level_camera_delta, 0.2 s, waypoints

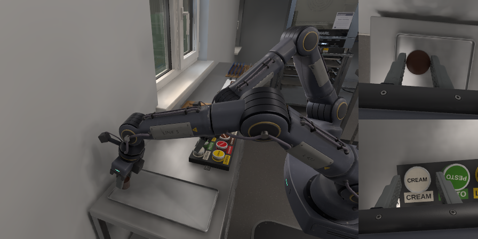R 69 490 667, -39 91 15, 36 0 93, 54. L -194 494 490, -32 94 12, 37 0 93, 38. Base. Camera 556, -1 49 87, 100 3 0

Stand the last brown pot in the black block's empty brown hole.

R502488524500500500500 L511479511500500500497 B500500500
